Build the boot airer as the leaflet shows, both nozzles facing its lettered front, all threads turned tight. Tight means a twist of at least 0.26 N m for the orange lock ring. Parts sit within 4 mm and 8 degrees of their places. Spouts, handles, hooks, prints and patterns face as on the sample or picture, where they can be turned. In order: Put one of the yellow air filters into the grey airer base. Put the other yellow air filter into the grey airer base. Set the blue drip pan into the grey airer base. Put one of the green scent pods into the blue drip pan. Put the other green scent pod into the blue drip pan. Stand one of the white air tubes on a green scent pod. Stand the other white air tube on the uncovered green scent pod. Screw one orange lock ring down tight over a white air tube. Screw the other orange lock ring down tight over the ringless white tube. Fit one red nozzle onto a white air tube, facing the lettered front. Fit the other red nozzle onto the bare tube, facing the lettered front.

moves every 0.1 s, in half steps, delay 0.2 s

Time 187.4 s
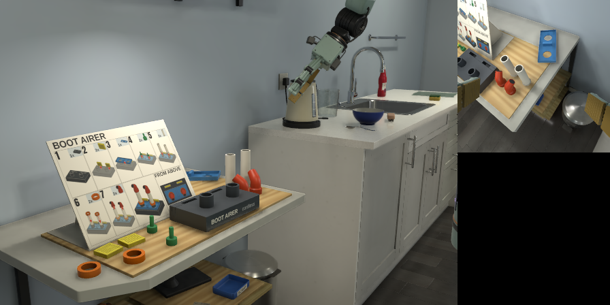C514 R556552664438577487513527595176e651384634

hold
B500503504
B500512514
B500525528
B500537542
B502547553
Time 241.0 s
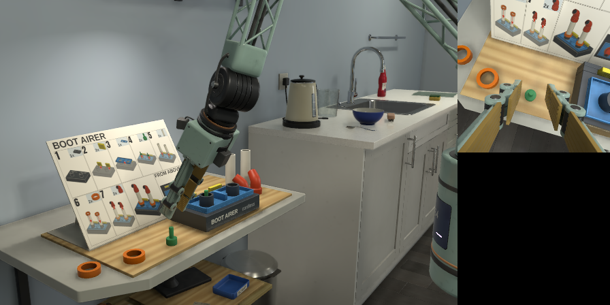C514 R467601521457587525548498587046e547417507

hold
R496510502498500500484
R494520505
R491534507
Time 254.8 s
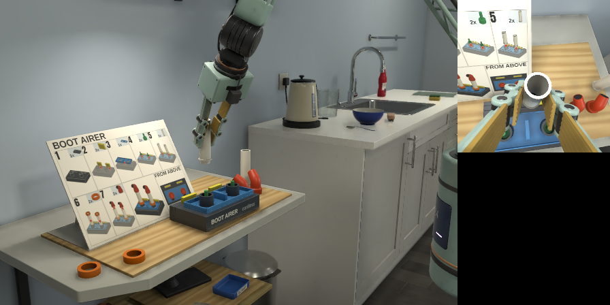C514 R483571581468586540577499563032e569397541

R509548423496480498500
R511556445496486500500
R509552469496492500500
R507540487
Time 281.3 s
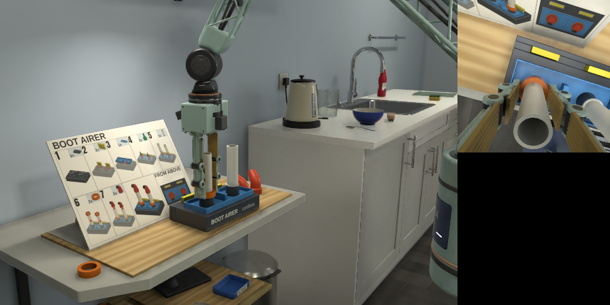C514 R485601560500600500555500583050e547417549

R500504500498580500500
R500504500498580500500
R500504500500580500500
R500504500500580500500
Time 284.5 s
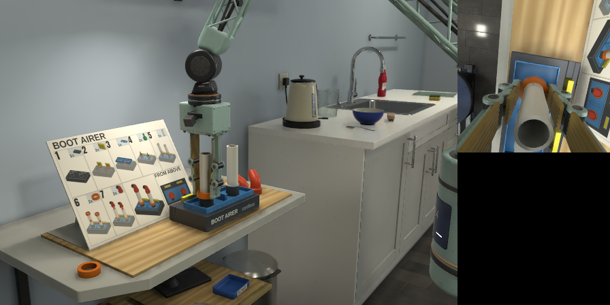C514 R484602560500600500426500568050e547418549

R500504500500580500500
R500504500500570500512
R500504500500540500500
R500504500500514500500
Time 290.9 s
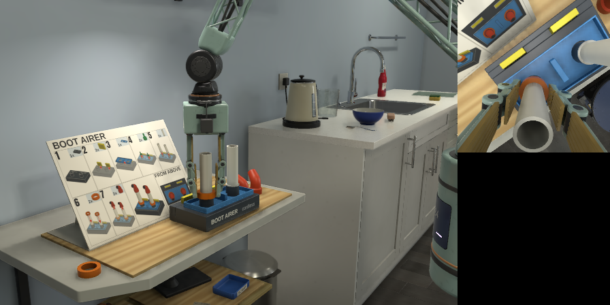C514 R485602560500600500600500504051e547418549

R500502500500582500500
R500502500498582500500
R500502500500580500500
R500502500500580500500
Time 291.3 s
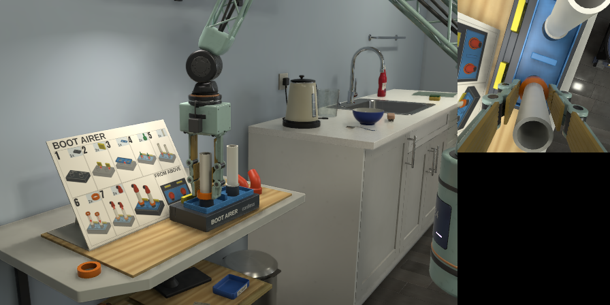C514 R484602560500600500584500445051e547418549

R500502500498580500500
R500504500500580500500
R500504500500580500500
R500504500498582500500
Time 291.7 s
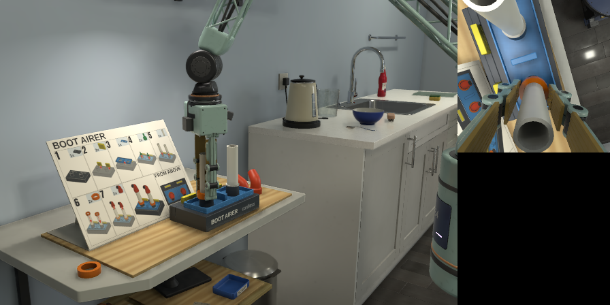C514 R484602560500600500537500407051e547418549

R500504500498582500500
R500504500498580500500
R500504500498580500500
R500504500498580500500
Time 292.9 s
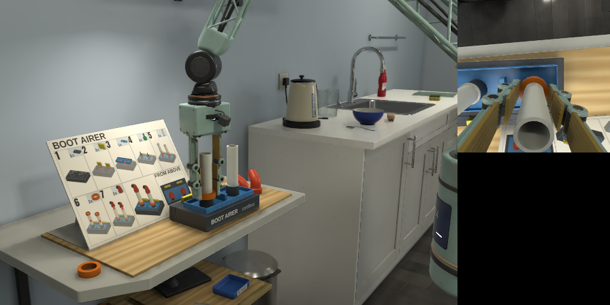C514 R484602560500600500422500438051e547418549

R500504500498530500500
R500504500498530500500
R500504500500530500500
R500504500500528500500
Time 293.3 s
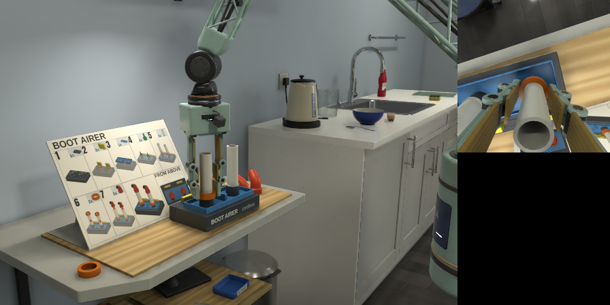C514 R484602560500600500410500457051e547418549

R500504500498520500500
R500504500500514500500
R500504500500510500500
R500504500498508500500
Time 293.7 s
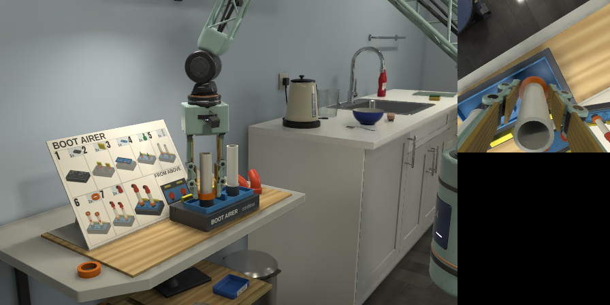C514 R484602560500600500403500476051e547418549

R500504500500508500500
R500504500500512500500
R500504500498518502500
R500504500500526500500
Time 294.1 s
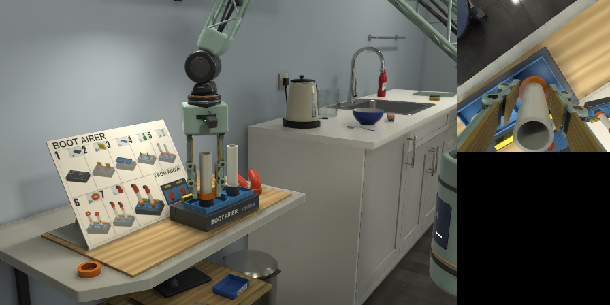C514 R484602560500600500401501484051e547418549

R500504500500528500500
R500504500500530502500
R500504500500530500500
R500504500500530500500
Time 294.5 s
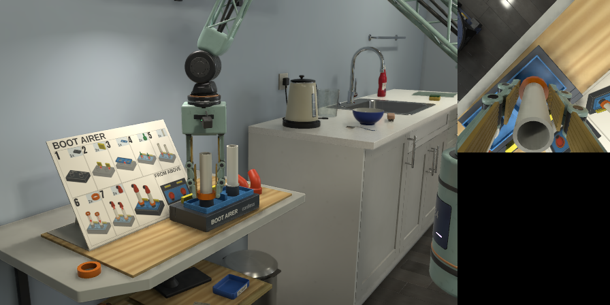C514 R484602560500600500400500502051e547418549

R500504500500530502500
R500504500500530500500
R500504500500528500500
R500504500500528502500
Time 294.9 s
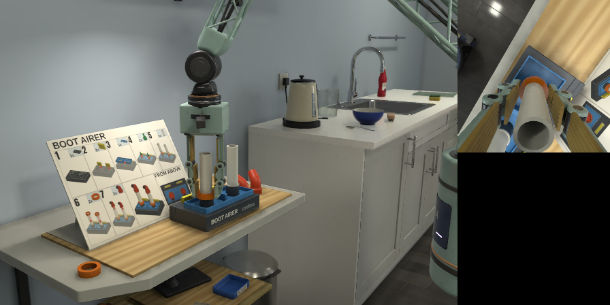C514 R484602560500600500403500525051e547418549

R500504500500530500500
R500504500500530500500
R500504500500522502500
R500504500500514500500
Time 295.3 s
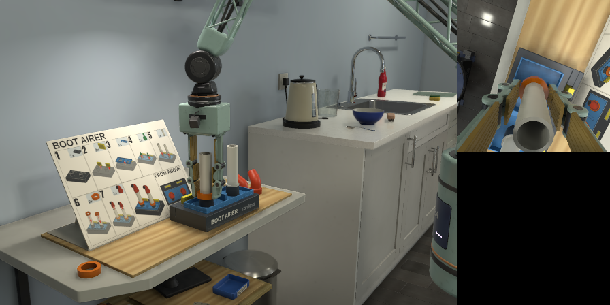C514 R484602560500600500411501547051e547418549

R500504500500510500500
R500504500500510502500
R500504500500510500500
R500504500500510500500
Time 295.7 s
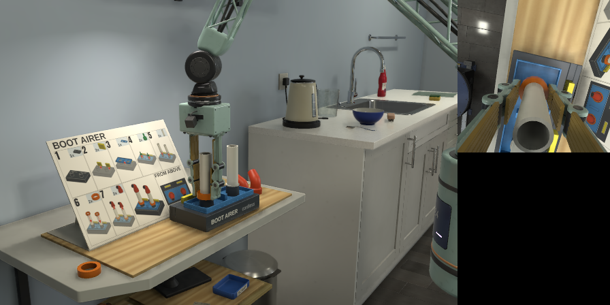C514 R484602560500600500418500558051e547418549

R500504500500510502500
R500504500500510500500
R500504500500510500500
R500504500500510502500
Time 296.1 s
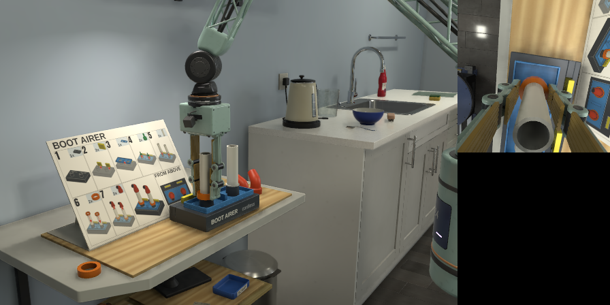C514 R484602560500600500423500564051e547418549

R500504500500510500500
R500504500500512500500
R500504500500512502500
R500504500500510500500
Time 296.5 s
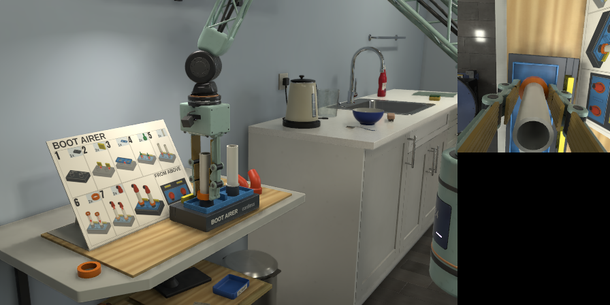C514 R484602560500600500428501569051e547418549

R500504500500510500500
R500500500500500500500
hold
hold
hold
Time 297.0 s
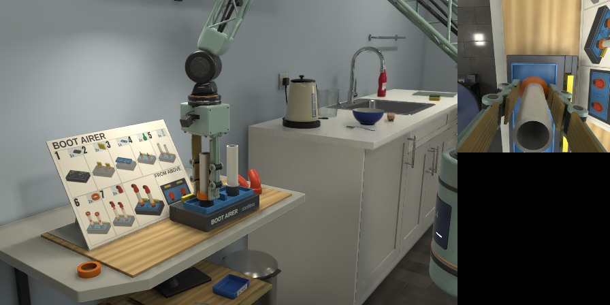C514 R484602560500600500432501573051e547418549

hold
R500500500500502500500
R500502500500516500500
R500504500500528500500
R500504500500530500500
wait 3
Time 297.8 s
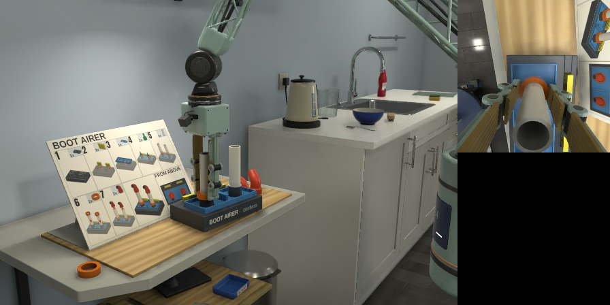C514 R485602560500600500439500579051e547418549

R500500500500500500500
hold
hold
hold
R500500500500500500512
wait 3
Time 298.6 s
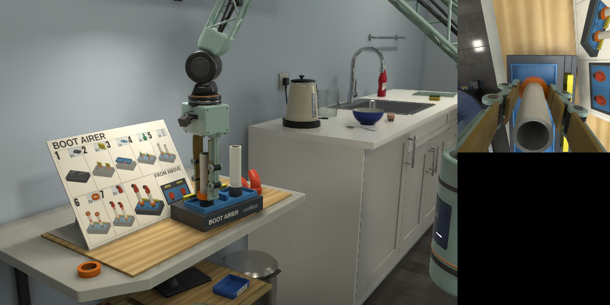C514 R485602560500600500440500580051e547418549

hold
hold
R500478500500506500500
R498450500500508500500
R500420500
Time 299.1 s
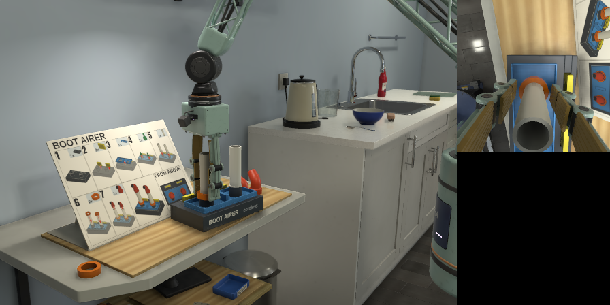C514 R485602560500600500440500580063e547418549

R500404500
R498392500
R493396495500498498500
R469434467500488498500
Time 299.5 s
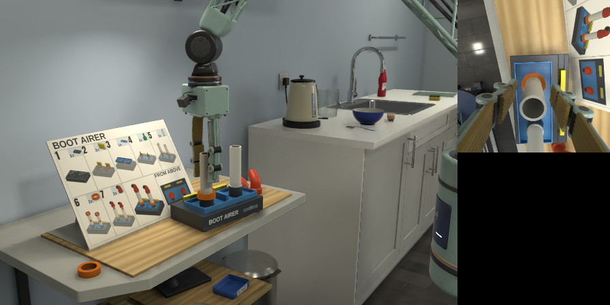C514 R485587560500600500443500582063e556409547

R440478437500474498500
R427514424500456498500
R427526424500438498500
R431530426500430500500
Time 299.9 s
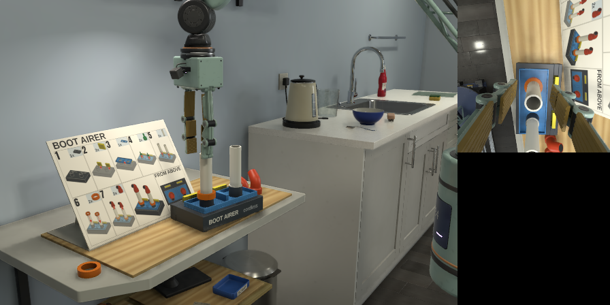C514 R478572553500600500435500576063e561404542

R431534428498430502513
R433534430498430502500
R433536430496428504500
R433540430496428504500
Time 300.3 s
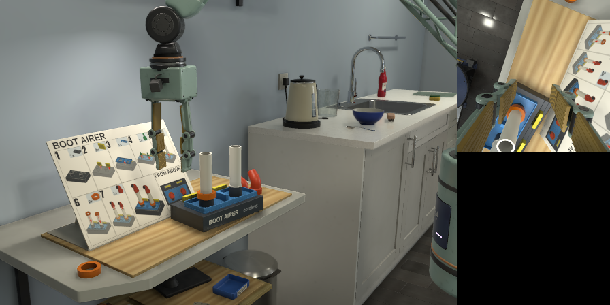C514 R463577537502600501407502537063e549414533

R436540432498428504500
R434544432498428504500
R436544432498430504500
R436546434498430504500
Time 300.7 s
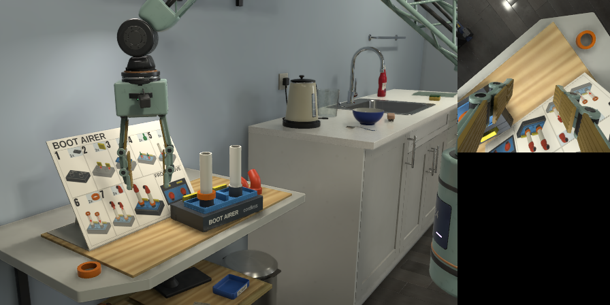C514 R448585522502600501402502483076e538426524

R436548434498430504500
R438552433496430504500
R438554435496430504500
R442558439498440504500
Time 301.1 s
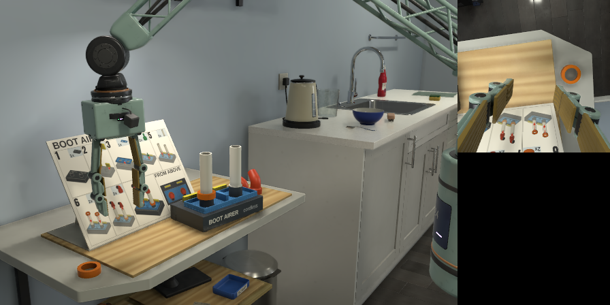C514 R435594507502600501424502435076e528440515

R447560445498452504500
R462556461498470504500
R478546478498488504500
R491526489
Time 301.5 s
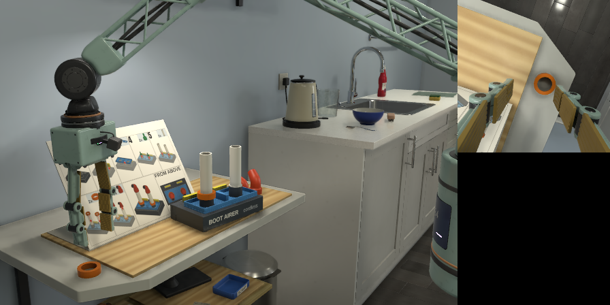C514 R422606494502600501461502408076e519458507

R498510498498500504500
hold
R498500502498500502500
hold
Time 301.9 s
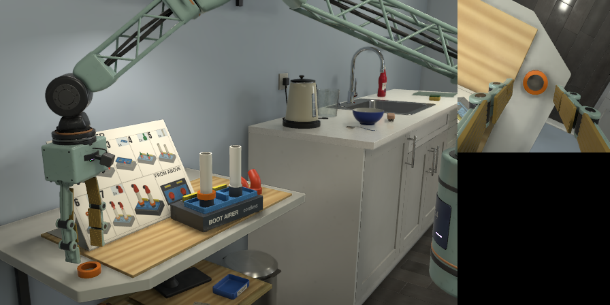C514 R419612491501600501466501406076e517464505

R500502500500500500492
R502508498
R504520496500498500500
R504532496498496500500
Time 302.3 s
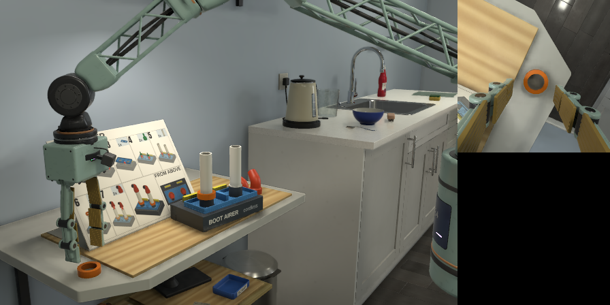C514 R419613491500600500466500406076e517464506

R506540495498496502500
R506536495
R504526496
R502516498500498500500
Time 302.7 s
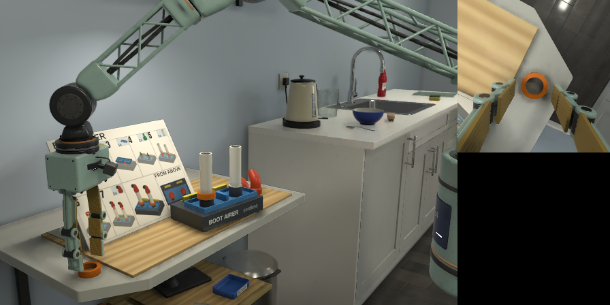C514 R420619490500600499468499405068e516467505

R502512500
hold
R502512500498500500474
hold
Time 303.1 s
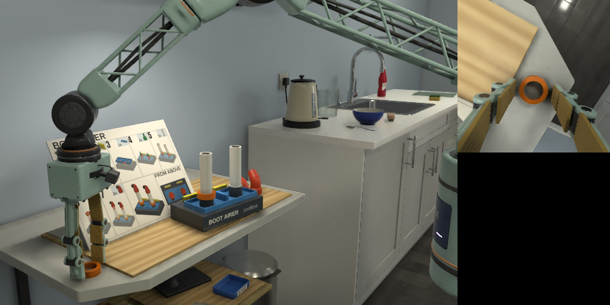C514 R420622490500600500469500405068e515468504

hold
hold
R497512492
hold
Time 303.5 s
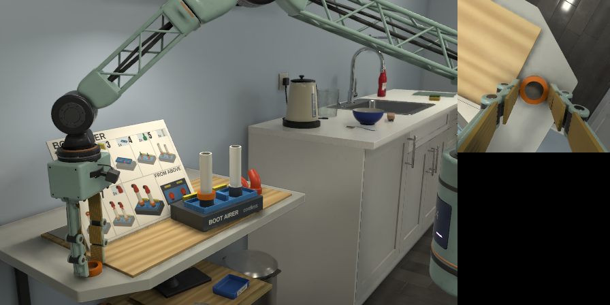C514 R421622491501600501470501405052e515469505

hold
hold
R502490500
R506466503
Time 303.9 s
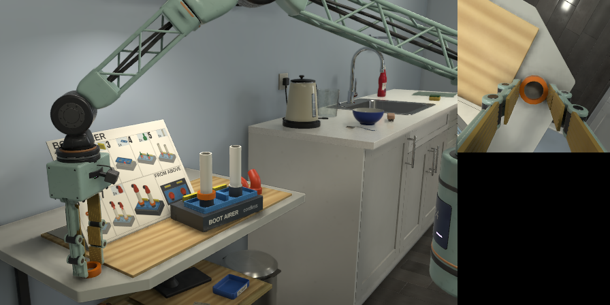C514 R421622490500600501470501405051e515469504

R520434520498494500500
R531420535500484500500
R544422546500470498500
R551428552502458498500
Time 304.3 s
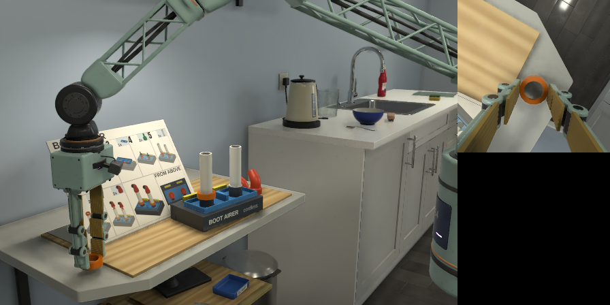C514 R422615491499600499471499404051e518461506

R553436555502448496500
R553438557502442496500
R553444557501440494500
R556446559504440496500
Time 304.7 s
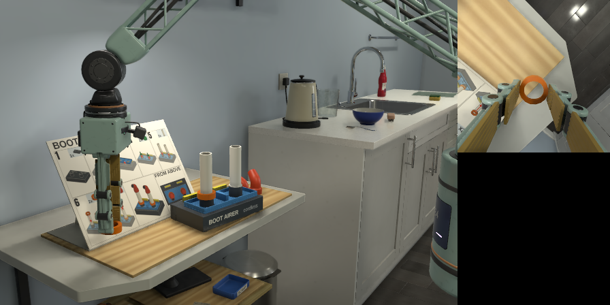C514 R433599502497600499501499400051e528442513

R556448559504440496500
R556448559502440496500
R556450561502440496500
R558454561502440496500
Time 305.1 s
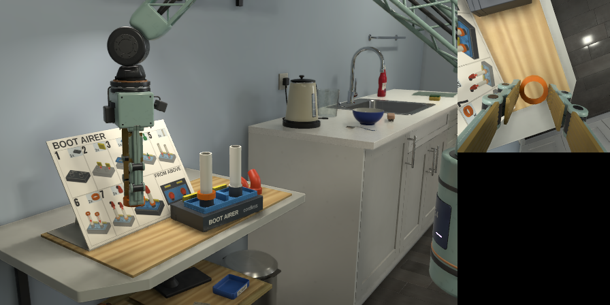C514 R445587515498600499545500411051e537427521

R558456561502440496500
R558458561504440496500
R558460563504440496500
R558460563502440496500
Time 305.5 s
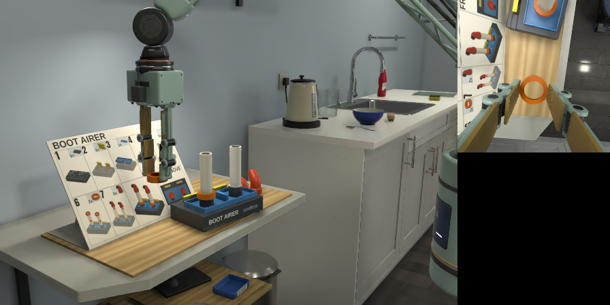C514 R457577528498600498580500439051e548415529

R558462563502440496500
R560464563502440498500
R560466563502442498500
R560468565502442498500
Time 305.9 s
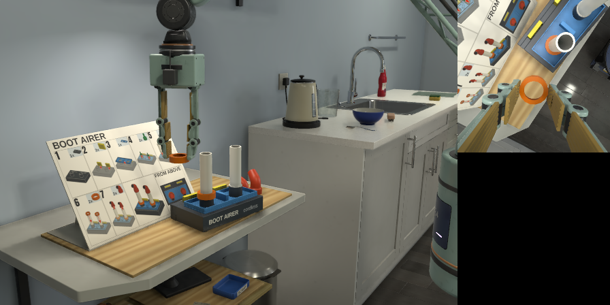C514 R470568542499600499598501481051e559405536

R560474565502442496500
R562478567504442496500
R560482567504442498500
R562488567502444498500
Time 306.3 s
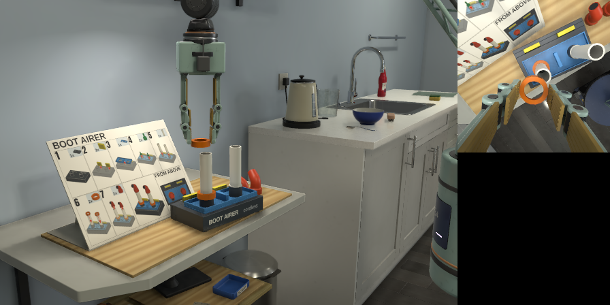C514 R483561555499600498597502525051e570397543

R562498569502446496500
R562512567502450496500
R553534557504462498500
R542550544504474498500
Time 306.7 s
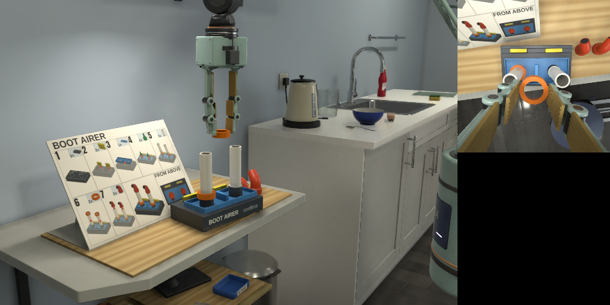C514 R497559570499600498578502563051e579392550

R522552524504486498500
R509542509502494498500
R502524502
hold
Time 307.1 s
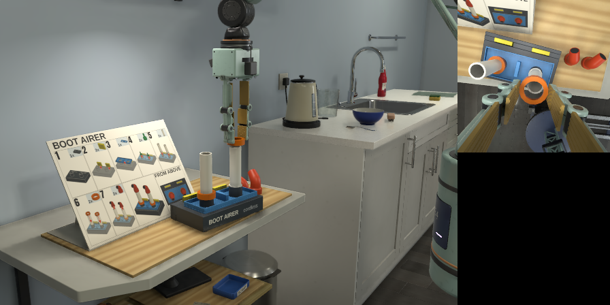C514 R506568580500600499562501578051e579393556

hold
hold
hold
R496500502
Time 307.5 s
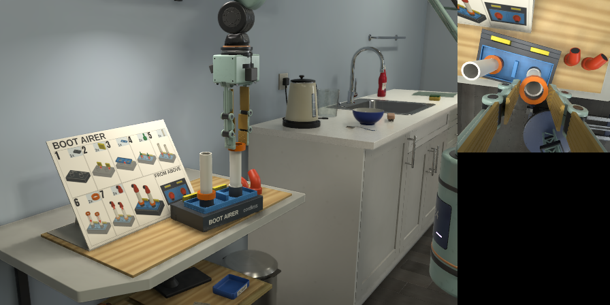C514 R506571580500600500562500579051e577394557

R492500503
R494504503502500500500
R498510500
R500512500
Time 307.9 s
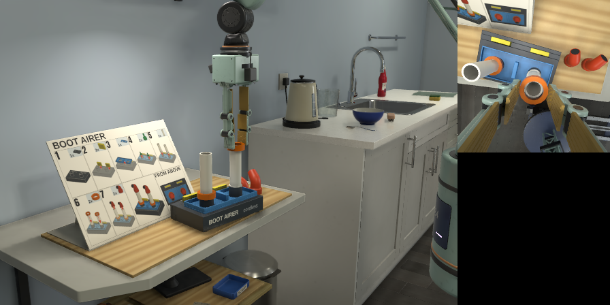C514 R506571580500600500562500579051e576395557

R500500500
hold
hold
hold
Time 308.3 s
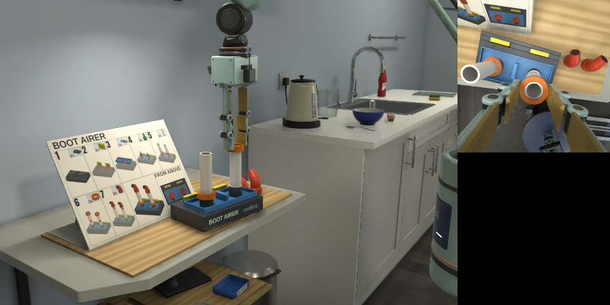C514 R505572580500600500562500579051e576395557

hold
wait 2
R502498500
R502496500498500502500
R502500500
